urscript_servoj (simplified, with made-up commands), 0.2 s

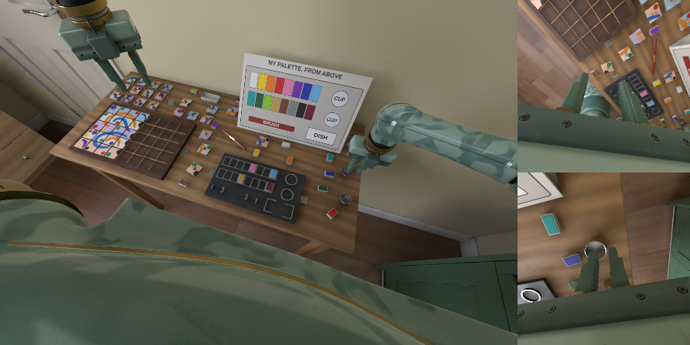R joints 78 33 -97 87 100 -87 82, 493 -177 58, 0 0 -100, 1 -100 1, 16. L joints 118 79 -104 112 -123 119 -147, 392 411 297, -1 0 -100, 65 -76 0, 44. Torso joints 366. Base. Camera 117 20 583, 44 15 -88, 31 -95 0
right: servoj([1.3544, 0.5812, -1.6847, 1.5156, 1.7505, -1.5186, 1.4229])
right: rq_move(218)
left: servoj([2.0543, 1.3833, -1.8071, 1.9629, -2.1440, 2.0704, -2.5613])
left: rq_move(154)
set_torso([0.366])
set_base([0.000, 0.000, 0.0000])

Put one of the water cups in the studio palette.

right: servoj([1.3211, 0.5694, -1.6852, 1.4812, 1.7174, -1.4870, 1.3963])
